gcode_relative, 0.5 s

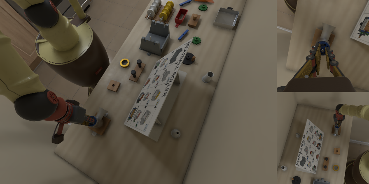R 485 -248 137, 0 0 -100, 85 53 0, 13. Base. Camera 755 -143 698, -29 22 -93, 79 61 -10

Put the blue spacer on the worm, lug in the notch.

G91 G1 X0.1 Y0.0 Z-6.2 A0.0 B0.0 C0.0 S0.0
